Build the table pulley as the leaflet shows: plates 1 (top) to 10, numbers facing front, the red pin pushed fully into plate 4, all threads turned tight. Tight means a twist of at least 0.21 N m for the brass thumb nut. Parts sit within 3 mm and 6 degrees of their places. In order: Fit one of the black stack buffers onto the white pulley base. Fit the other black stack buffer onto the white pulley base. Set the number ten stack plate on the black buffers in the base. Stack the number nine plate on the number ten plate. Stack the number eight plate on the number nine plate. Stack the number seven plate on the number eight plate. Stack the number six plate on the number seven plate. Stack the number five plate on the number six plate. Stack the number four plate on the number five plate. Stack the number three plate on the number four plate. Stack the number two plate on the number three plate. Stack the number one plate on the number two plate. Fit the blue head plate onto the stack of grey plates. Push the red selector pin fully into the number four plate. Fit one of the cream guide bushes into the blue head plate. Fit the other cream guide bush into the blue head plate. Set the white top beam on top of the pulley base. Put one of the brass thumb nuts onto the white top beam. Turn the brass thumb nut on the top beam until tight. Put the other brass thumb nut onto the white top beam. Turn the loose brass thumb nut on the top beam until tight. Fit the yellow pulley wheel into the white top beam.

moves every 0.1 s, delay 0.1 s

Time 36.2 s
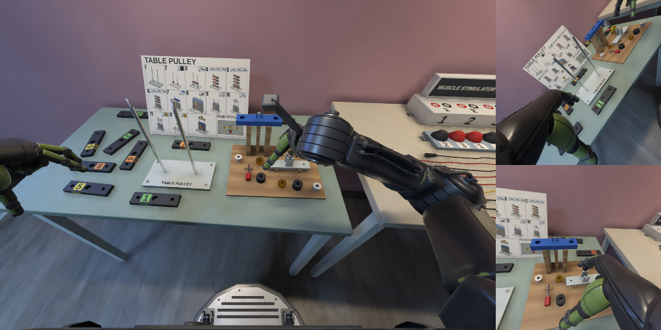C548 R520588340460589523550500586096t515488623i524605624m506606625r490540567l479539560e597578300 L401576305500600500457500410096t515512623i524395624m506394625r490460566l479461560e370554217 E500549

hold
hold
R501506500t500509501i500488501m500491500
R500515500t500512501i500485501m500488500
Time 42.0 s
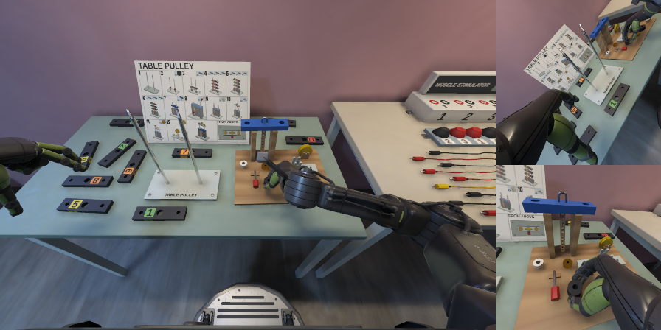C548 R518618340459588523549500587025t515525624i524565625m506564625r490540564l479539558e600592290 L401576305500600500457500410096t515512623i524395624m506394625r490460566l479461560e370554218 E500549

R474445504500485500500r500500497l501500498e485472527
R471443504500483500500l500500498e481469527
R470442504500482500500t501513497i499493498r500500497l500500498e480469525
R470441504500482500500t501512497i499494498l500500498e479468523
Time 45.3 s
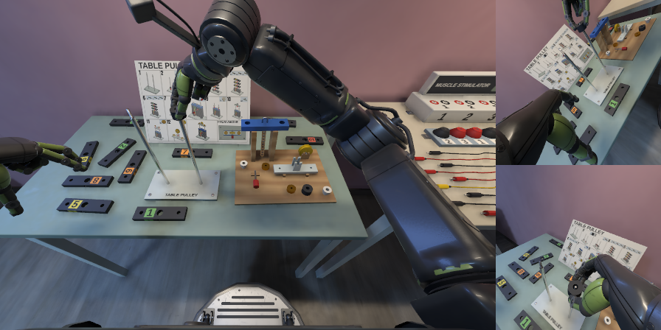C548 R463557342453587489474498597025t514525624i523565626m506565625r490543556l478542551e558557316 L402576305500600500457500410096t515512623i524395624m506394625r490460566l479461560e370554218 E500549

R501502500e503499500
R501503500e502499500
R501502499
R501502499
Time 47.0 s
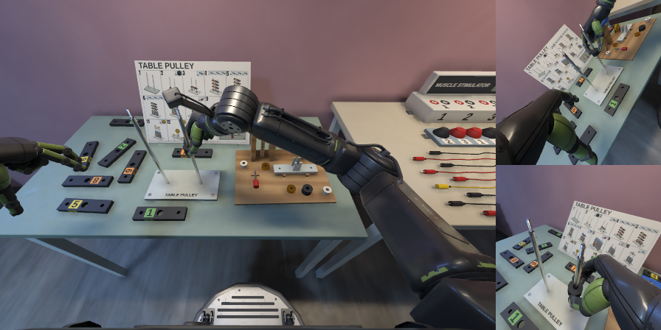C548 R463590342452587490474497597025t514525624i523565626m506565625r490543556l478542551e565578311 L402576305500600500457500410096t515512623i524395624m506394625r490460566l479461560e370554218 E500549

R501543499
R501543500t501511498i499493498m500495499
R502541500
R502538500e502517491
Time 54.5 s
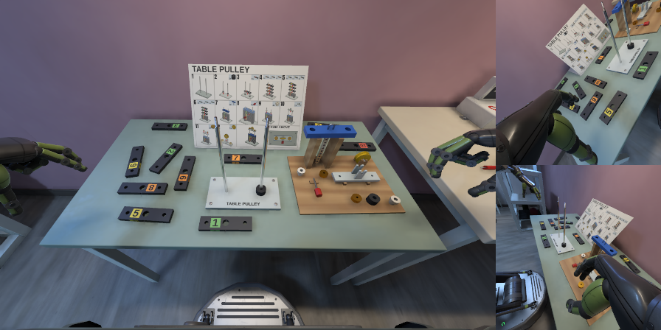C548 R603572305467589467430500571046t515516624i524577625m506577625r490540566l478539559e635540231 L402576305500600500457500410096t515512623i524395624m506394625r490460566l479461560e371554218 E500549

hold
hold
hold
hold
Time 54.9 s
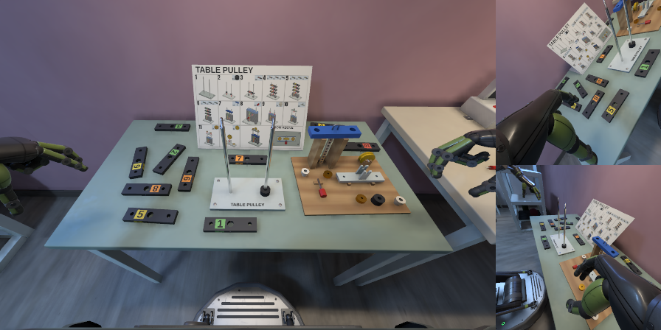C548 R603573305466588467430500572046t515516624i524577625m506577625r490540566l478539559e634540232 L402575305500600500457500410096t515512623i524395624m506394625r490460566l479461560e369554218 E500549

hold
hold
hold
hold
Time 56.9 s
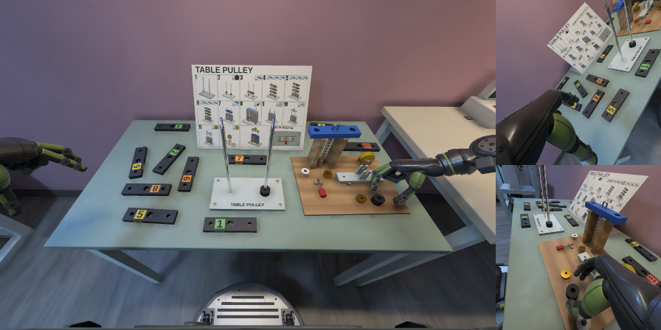C548 R603616326466588467430500571046t515516624i524577625m506577625r490540566l478539559e632569253 L401576305500600500457500410096t515512623i524395624m506394625r490460566l479461560e369554218 E500549

hold
hold
R500499501
hold
R499500501
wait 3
R499503500
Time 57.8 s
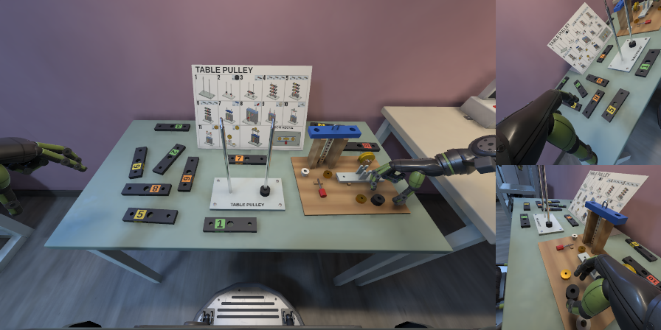C548 R602616326466588467430500571046t515516624i524577625m506577625r490540566l478539559e632569253 L401576305500600500457500410096t515512623i524395624m506394625r490460566l479461560e369554218 E500549

R498508500
R497513499
R498515499t500505500i500495500m500495500
R499513500
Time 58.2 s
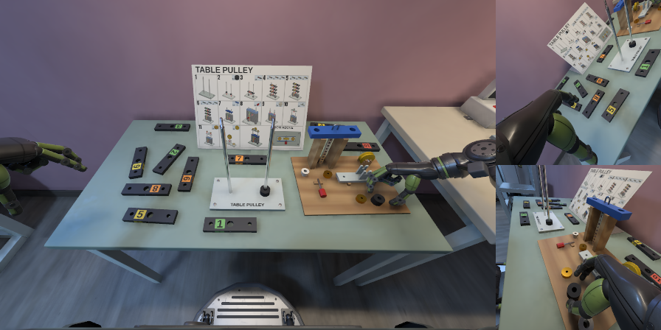C548 R601621326466588467430500571045t515517624i524577625m506577625r490540566l478539559e631570253 L401576305500600500457500410096t515512623i524395624m506394625r490460566l479461560e369554218 E500549

R500509500t500505500i500495500
Rt500504500i500495500m500495500
Rt500504500i500495500
Rt500504500i500495500m500495500
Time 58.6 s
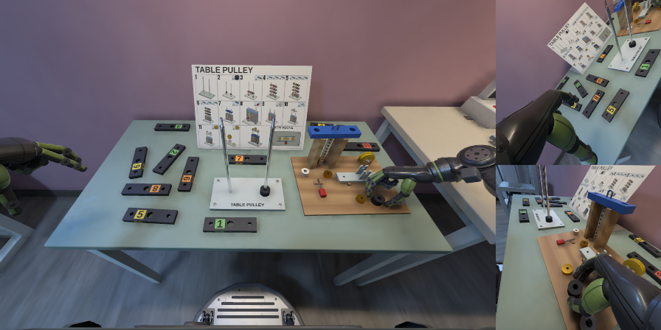C548 R601623326466588468430500571034t515522624i524570625m506571625r490540566l478539559e631571253 L401576305500600500457500410096t515512623i524395624m506394625r490460566l479461560e369554218 E500549

Rt500504500i500495500m500495500
Rt500505500i500495500
Rt500500499i500499500m500495500
Rt500502500i500499500m500499500
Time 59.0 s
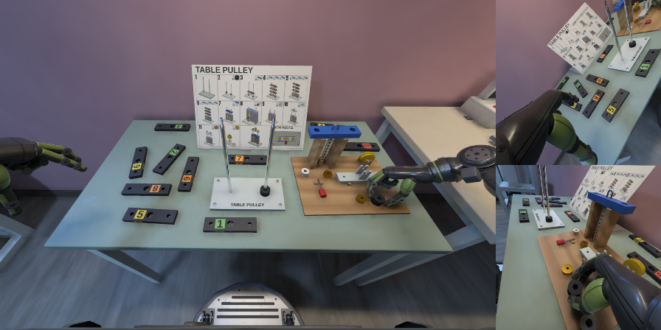C548 R601623326466588468430500571026t515525625i524566626m506566625r490540566l478539559e631571253 L401576305500600500457500410096t515512623i524395624m506394625r490460566l479461560e369554218 E500549

Rt501509498i499496499m500497499r500500499l500500499
Rt501516496i499493498m500495498r500500497l501500497
R500496501t502519495i499491497m499493497
R499490501r500500497
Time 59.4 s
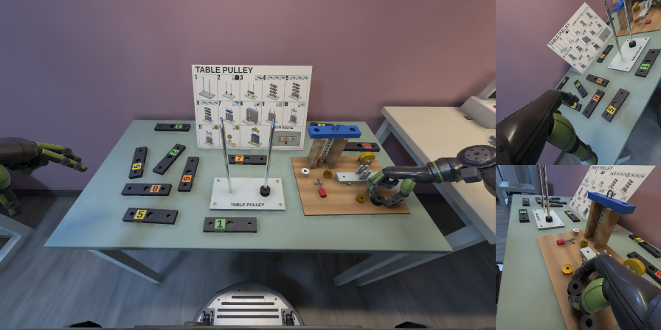C548 R601623326466588467430500571024t515527624i524566626m506566625r490540563l479539557e631571253 L401576305500600500457500410096t515512623i524395624m506394625r490460566l479461560e369554218 E500549

R494479501500501500500t502514497r500500497l501500498
R488470501500503500500t501512497i498492498m500495498l500500498
R477462503500507500500m500495499r500500497l500500498
R467457505500510500500r500500497l500500498
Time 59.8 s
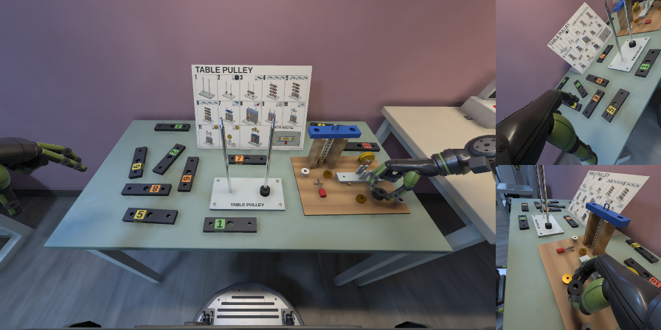C548 R598614326466588468433500574024t515527624i524566625m506565625r491540561l479539555e632568251 L401576305500600500457500410096t515512623i524395624m506394625r490460566l479461560e369554218 E500549

R460456505500512500500t502512497l500501498
R457455505500513501500
R456455505500513501500r499501498l500501498
R457454506499513501500t502514497i499491498m500495498e498496513
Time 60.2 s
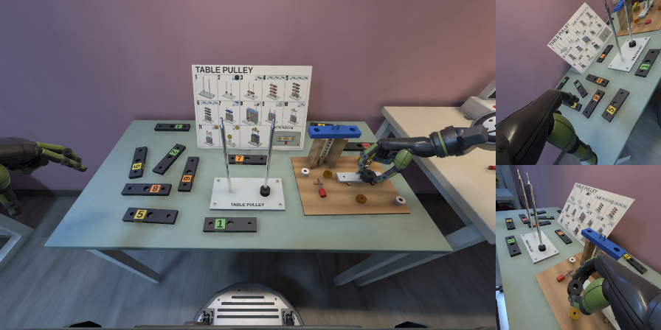C548 R578592329460589476449500586024t515527624i524566625m506565625r490540558l479540552e634562250 L401576305500600500457500410096t515512623i524395624m506394625r490460566l479461560e369554218 E500549

R456454506500513501500t501513497l500501499e496501519
R456455506500513501500t501515496r500502499l500501499
R457455506499513501500t502517495i499490497m500494497
R457455506499514501500m500493497
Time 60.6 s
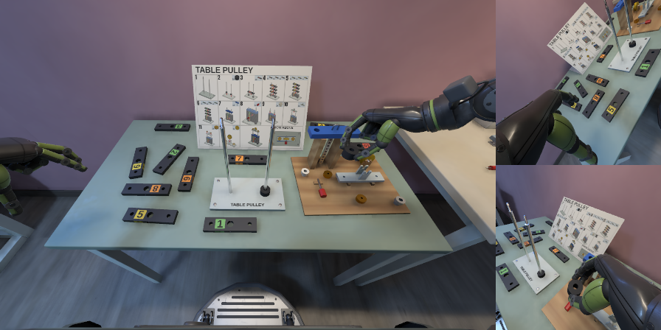C548 R559572332456589484466500594023t515527624i524566626m506565625r490542556l478541551e630563262 L401576305500600500457500410096t515512623i524395624m506394625r490460566l479461560e369554218 E500549

R454457504500516501500i498490497r500501499
R452460502500518501500
R450464500500520501500
R447467499500523501500
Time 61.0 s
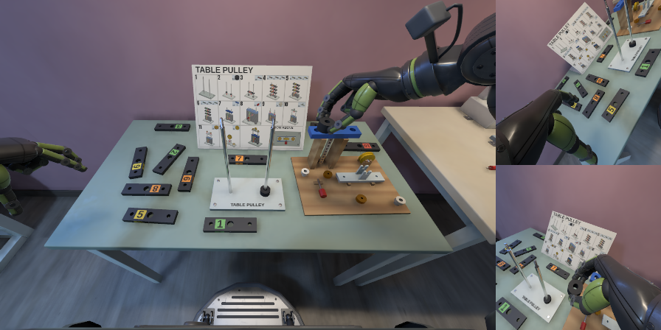C548 R538555333454589496491500600023t515527624i524565626m506565625r490543556l478542551e619559284 L401576305500600500457500410096t515512623i524395624m506394625r490460566l479461560e369554218 E500549

R444473498499524501500
R442479496499524501500e445454545
R439487494500524501500e444441532
R439493492500523501500e442433519
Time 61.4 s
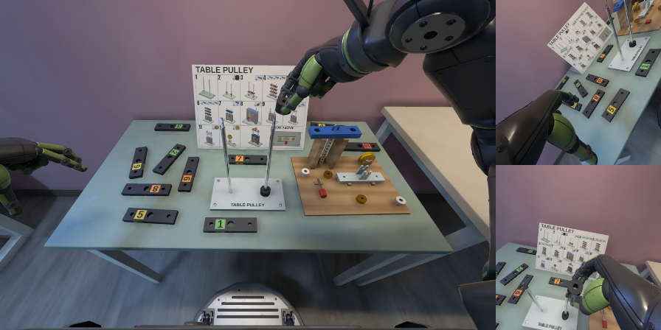C548 R513546332455589512527500596023t515527624i524565626m506565625r490543556l478542551e596539304 L401576305500600500457500410096t515512623i524395624m506394625r490460566l479461560e370554217 E500549

R447499492500520501500e445439508
R457503494500516501500e452451500
R474506497500511501500e468469497
R489506499500505501500e485485497
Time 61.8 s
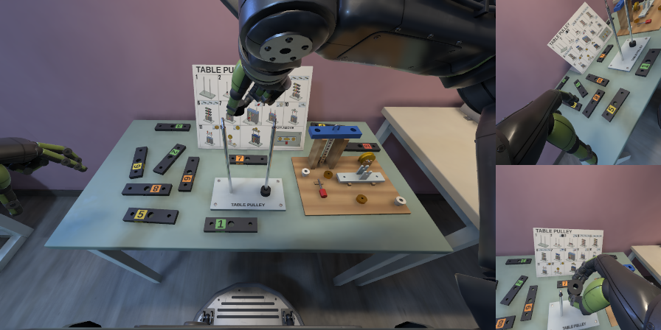C548 R495547330459588523548499588023t515527624i524565626m506565625r490543556l478542551e580520306 L402576305500600500457500410096t515512623i524395624m506394625r490460566l479461560e370554218 E500549

Rt502514496i499491497m500495498
Rt502512497i499492498m500496499
hold
R500500499
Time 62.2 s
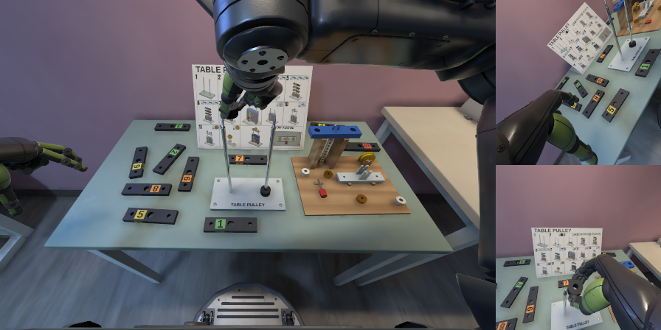C548 R493548330459588524550500586024t515527624i524566626m506565625r490543556l478542551e576516305 L402576305500600500457500410096t515512623i524395624m506394625r490460566l479461560e370554218 E500549

R499500500499500500500
R496500502499500499500e493495499
R492502505499500498500e488491498
R490505506498500497500e486490498
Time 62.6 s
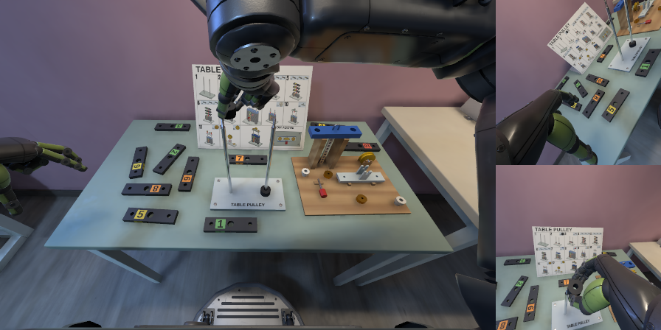C548 R492549331460589523550500586024t515527624i524566626m506565625r490543556l478542551e575516305 L402576305500600500457500410096t515512623i524395624m506394625r490460566l479461560e370554218 E500549

R490508506498500497500e486495500
R495512504
R499515501
R501514500
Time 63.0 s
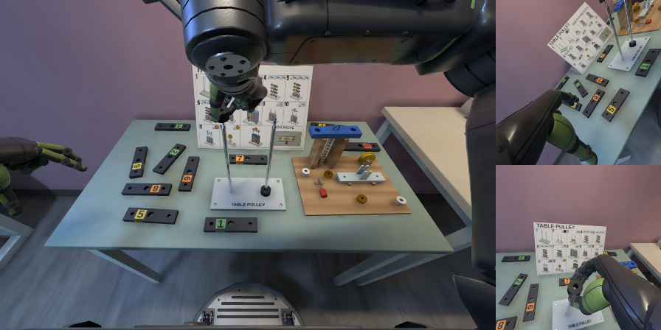C548 R488554333464591521550500586024t515527624i524566626m506565625r490543556l478542551e570515305 L402576305500600500457500410096t515512623i524395624m506394625r490460566l479461560e370554218 E500549

R501510500
R501505499
hold
hold
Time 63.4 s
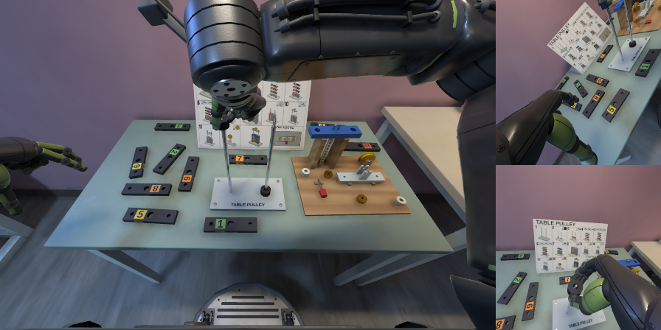C548 R488557333463591521550500586024t515527624i524566626m506565625r490543556l478542551e570516306 L402576305500600500457500410096t515512623i524395624m506394625r490460566l479461560e370554218 E500549

hold
hold
R502499500
R503499500
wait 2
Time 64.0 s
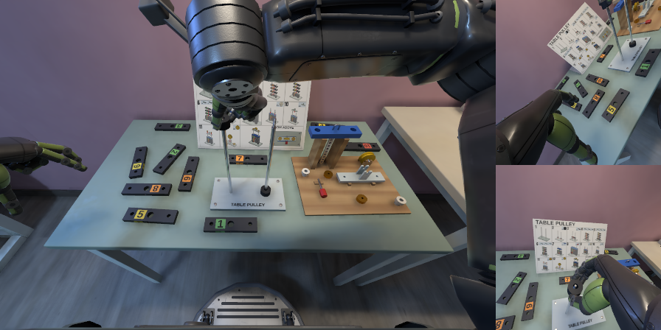C548 R489557333463591521550500586024t515527624i524566626m506565625r490543556l478542551e570516306 L402576305500600500457500410096t515512623i524395624m506394625r490460566l479461560e370554218 E500549

hold
R501500500501500499500
R501500501
R501501501
R501502500
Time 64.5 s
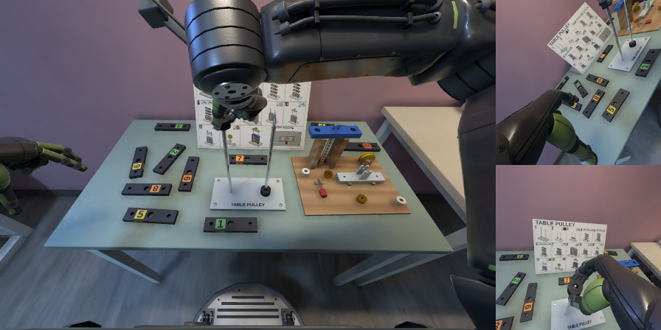C548 R489557333464591522550499586024t515527624i524566626m506565625r490543556l478542551e570516306 L402576305500600500457500410096t515512623i524395624m506394625r490460566l479461560e370554218 E500549

R501503499
R501503500
hold
hold
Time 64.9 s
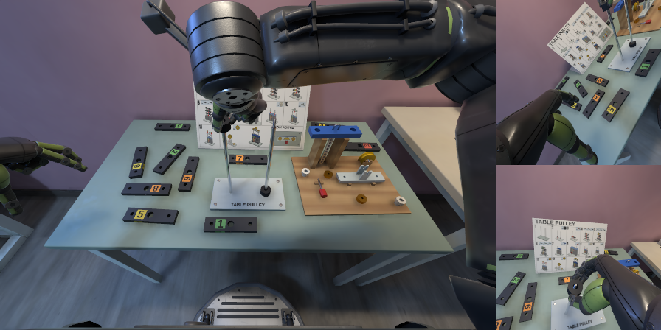C548 R489559333464591522550499586024t515527624i524566626m506565625r490543556l478542551e570517306 L402576305500600500457500410096t515512623i524395624m506394625r490460566l479461560e370554218 E500549

hold
R501505499
R501512499
R501524500
R501534501e497514507
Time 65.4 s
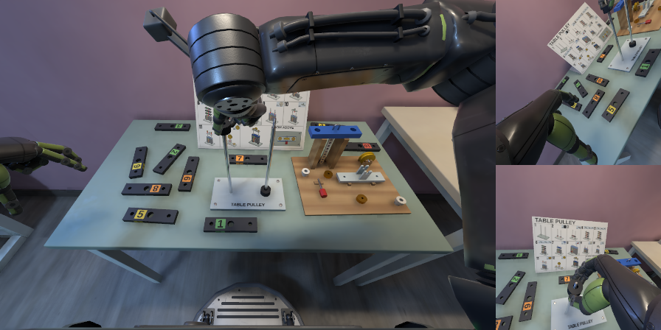C548 R489562333464591522550499586024t515527624i524566626m506565625r490543556l478542551e570520308 L402576305500600500457500410096t515512623i524395624m506394625r490460566l479461560e370554218 E500549

R501540500e495515507
R501542500
R501542500
R501542500
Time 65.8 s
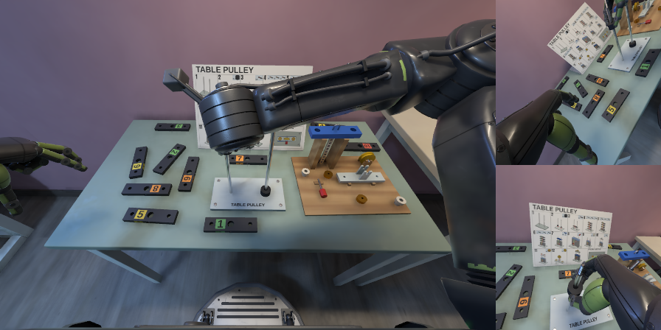C548 R489578333464591522550499586024t515527624i524566626m506565625r490543556l478542551e569525310 L402576305500600500457500410096t515512623i524395624m506394625r490460566l479461560e370554218 E500549

R501542500e492522507
R501542500e491522506
R501542500e493527506
R501543500500501500500e495541506
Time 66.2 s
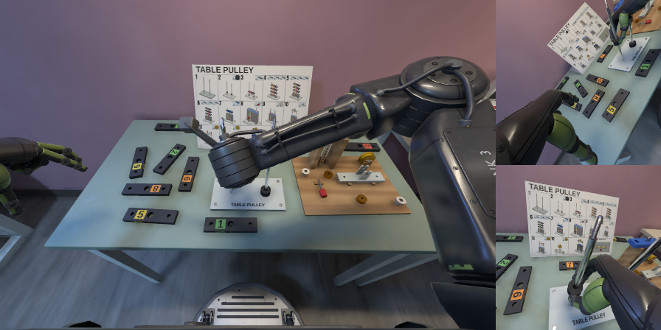C548 R489599333464591522550499587024t515527624i524566626m506565625r490543556l478542551e566539314 L402576305500600500457500410096t515512623i524395624m506394625r490460566l479461560e370554218 E500549

R502542500e500551505
R502539500e499546501
R501531500e500534499 Le500499500
R501525500e501529498
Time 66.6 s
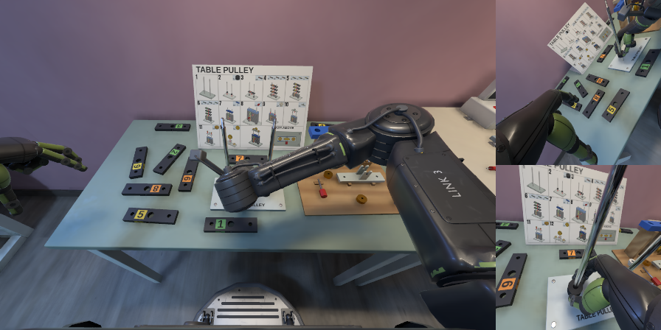C548 R489618333464591522551499586024t515527624i524565626m506565625r490543556l478542551e566558315 L402577305500600500457500410096t515512623i524395624m506394625r490460566l479461560e370554217 E500549

R501515500e501520498
R501506500
hold
Rt501513497i498491497
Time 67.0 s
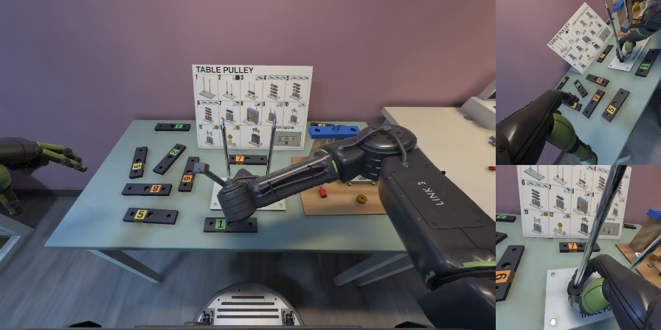C548 R489622333464591522551499586024t515527624i524565626m506565625r490543556l478542551e566563315 L402576305500600500457500410096t515512623i524395624m506394625r490460566l479461560e370554218 E500549

Rt501515496i498490497m501495498
R501501500t501516496i498489497m500494498
Rt501513497i499492498m500495499
Rt500504499i500497499m500499499
Rt500499500i500501500m500501500
Rt500497500i500503500m500504500
Rt500495500i500505500m500505500
Rt500491500i500511500m500512501r500500503l500499504
Rt500493500i500509500m500513501r500499503l500499503
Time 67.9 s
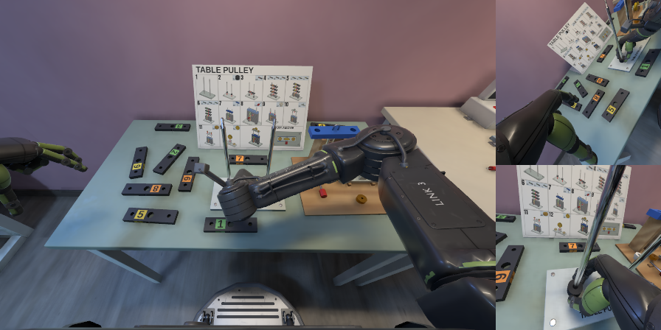C548 R489623333464591522551499586031t515522624i524569625m506567624r490543556l478542551e566563315 L402576305500600500457500410096t515512623i524395624m506394625r490460566l479461560e370554218 E500549

Rt500496500i500505500m500513501r500498507l501498506
Rm500510501r500499504l500500503
Rl500500503
Rr500500502l500500502
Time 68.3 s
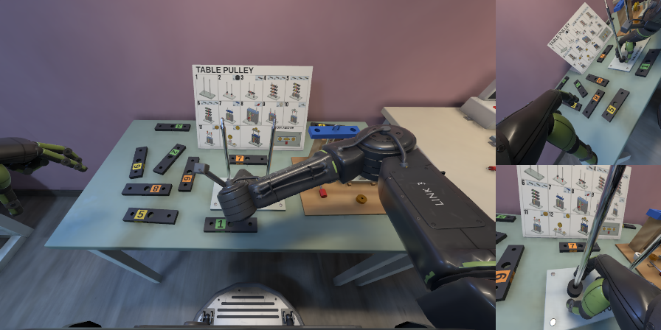C548 R489623333464591523551499586046t515517624i524576626m507580625r490541562l478540556e566563315 L402576305500600500457500410096t515512623i524395624m506394625r490460566l479461560e370554218 E500549

Rm499502501
Rr500500502
Rm499500502r500500502l501500501
hold
R502499500m500499501l500500501
R504493498m500499501r500499501l500499501
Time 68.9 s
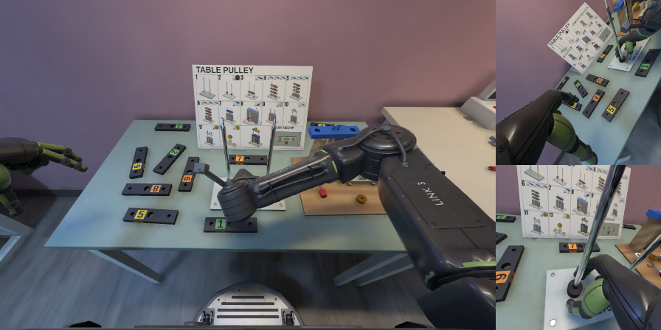C548 R489622333464591523551498586046t515517624i524576626m506579626r490541565l479540559e566563315 L402576305500600500457500410096t515512623i524395624m506394625r490460566l479461560e370554218 E500549

R507483495t500495500i500506500m500505500
R512465489500499500500m500504500e509479500
R516451482500499499500m500503499e511471500
R516444476499499497500m500500499e508467500 Le500502501
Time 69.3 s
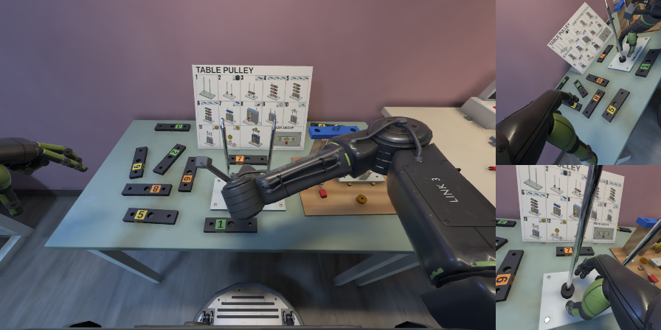C548 R493612329464591522550498586054t514513624i524581626m506583626r490540566l479539560e569559315 L402576305500600500457500410096t515512623i524395624m506394625r490460566l479461560e370554218 E500549

R514443471498498496500e505463499
R515441471497497496500e504443493 Le499497498
R520444473497497496500e511426483
R530447479498497496500e527434475
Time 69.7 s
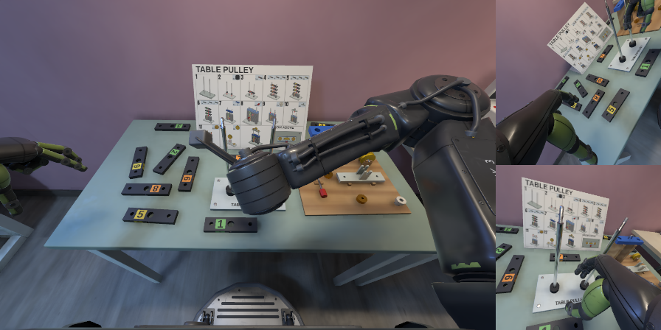C548 R501585317469593518547498588056t514512624i524582626m506583625r490540566l479539560e575531311 L402576305500600500457500410096t515512623i524395624m506394625r490460566l479461560e370554218 E500549

R539453487498497496500e542466475
R546465500497496496500
R551478514498495496500
R554490526499494497500
